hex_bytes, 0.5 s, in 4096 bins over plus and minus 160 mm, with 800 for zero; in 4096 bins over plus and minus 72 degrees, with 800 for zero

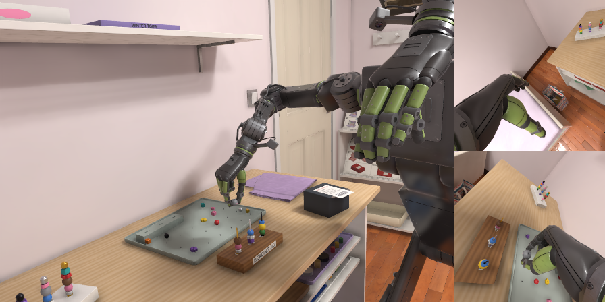R -6 379 992, 0 100 1, -81 0 -59, 8, tips 15 30 125, 15 62 126, 7 44 64, -10 42 58, -22 41 53. L 212 108 459, 0 100 0, 85 0 53, 96, tips 15 12 123, 21 -106 124, 4 -106 125, -13 -107 122, -28 -104 102. Base. Camera 511, -2 22 97, 100 7 0

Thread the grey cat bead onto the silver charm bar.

B8B8917827FA805695FFF8008008008008008008008008008008008008008008007FB7FE802800800800000800800800800800800800800800800800800800800800800800800
